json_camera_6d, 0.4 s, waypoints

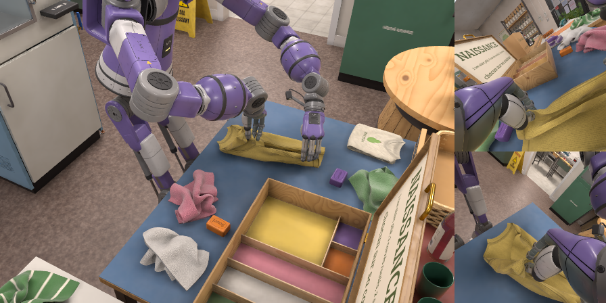R 69 -47 1283, -5 85 53, 28 -50 82, 0, tips 18 47 121, 23 59 126, 4 52 124, -12 49 122. L 244 13 1267, -3 89 45, 11 -44 89, 0, tips 15 -48 121, 22 -57 126, 4 -56 125, -12 -50 122. Base. Camera 1699, 0 -75 -66
{"right": {"position": [0.069, -0.047, 1.283], "rotation": [-0.957, -0.195, 0.213, 0.283, -0.498, 0.820], "gripper": 0.000, "thumb": [0.018, 0.047, 0.121], "index": [0.023, 0.059, 0.126], "middle": [0.004, 0.052, 0.124], "ring": [-0.012, 0.049, 0.122]}, "left": {"position": [0.244, 0.013, 1.267], "rotation": [-0.994, -0.078, 0.079, 0.106, -0.444, 0.890], "gripper": 0.000, "thumb": [0.015, -0.048, 0.121], "index": [0.022, -0.057, 0.126], "middle": [0.004, -0.056, 0.125], "ring": [-0.012, -0.050, 0.122]}, "base": [0.000, 0.000, 0.000]}

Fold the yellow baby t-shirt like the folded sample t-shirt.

{"right": {"position": [0.072, -0.050, 1.289], "rotation": [-0.945, -0.222, 0.241, 0.318, -0.455, 0.832], "gripper": 0.000, "thumb": [0.021, 0.079, 0.100], "index": [0.019, 0.031, 0.112], "middle": [0.005, 0.042, 0.119], "ring": [-0.012, 0.049, 0.122]}, "left": {"position": [0.243, 0.014, 1.267], "rotation": [-0.993, -0.081, 0.084, 0.108, -0.371, 0.922], "gripper": 0.000, "thumb": [0.021, -0.078, 0.101], "index": [0.019, -0.031, 0.113], "middle": [0.005, -0.042, 0.118], "ring": [-0.012, -0.050, 0.122]}, "base": [0.000, 0.000, 0.000]}
